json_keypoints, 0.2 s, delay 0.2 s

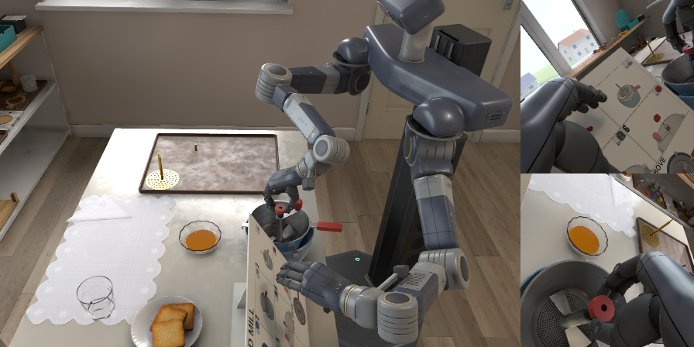R 422 104 180, 0 0 -100, 79 -61 0, 24, tips 16 28 124, 23 67 125, 6 66 125, -10 42 56, -22 42 51. L 473 407 221, 15 -48 -87, -51 72 -48, 96, tips 15 12 123, 21 -106 124, 4 -106 125, -13 -107 122, -28 -104 102. Base. Camera 771 953 992, -25 -75 -61, -95 31 2
{"right": {"points": [422.5, 103.8, 300.0, 404.9, 117.1, 180.1, 439.6, 90.6, 180.0], "thumb": [15.8, 27.5, 123.7], "index": [23.3, 66.9, 125.0], "middle": [6.3, 65.5, 125.0], "ring": [-10.4, 41.9, 55.9], "little": [-21.9, 41.6, 50.7]}, "left": {"points": [455.9, 464.8, 324.8, 444.0, 448.9, 193.0, 502.7, 365.9, 248.8], "thumb": [15.1, 12.0, 123.1], "index": [21.1, -105.7, 124.2], "middle": [4.0, -106.2, 125.3], "ring": [-12.5, -106.9, 121.5], "little": [-28.1, -104.4, 102.2]}, "base": [0.0, 0.0, 0.000]}

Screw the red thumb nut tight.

{"right": {"points": [423.1, 104.7, 301.6, 403.1, 117.6, 181.7, 442.2, 91.3, 181.6], "thumb": [15.8, 25.0, 123.9], "index": [23.6, 69.8, 125.2], "middle": [6.3, 68.4, 125.3], "ring": [-10.6, 42.1, 55.8], "little": [-21.2, 40.8, 51.4]}, "left": {"points": [455.6, 465.4, 324.6, 443.6, 449.4, 192.9, 502.4, 366.4, 248.7]}}
